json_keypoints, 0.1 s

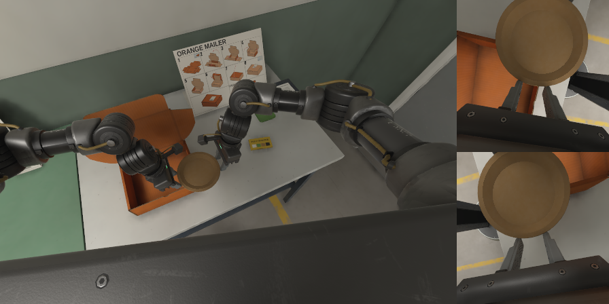R 450 -21 138, -7 24 -97, 96 28 0, 39. L 402 141 138, 7 -24 -97, -96 -29 0, 40. Base. Head -7 60. Camera 116 -8 791, 49 -6 -87, -12 -99 0
{"right": {"points": [457.9, -49.5, 253.7, 421.4, -29.0, 137.5, 477.9, -12.6, 137.5]}, "left": {"points": [393.4, 169.6, 253.9, 373.4, 132.4, 137.7, 430.5, 149.6, 137.6]}, "base": [0.0, 0.0, 0.000], "head": [-0.120, 1.050]}

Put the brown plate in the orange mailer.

{"right": {"points": [457.1, -47.2, 254.3, 420.3, -25.8, 138.3, 476.8, -9.0, 138.4]}, "left": {"points": [394.0, 167.8, 254.6, 374.1, 129.5, 138.7, 431.3, 146.4, 138.7]}, "base": [0.0, 0.0, 0.002], "head": [-0.122, 1.048]}
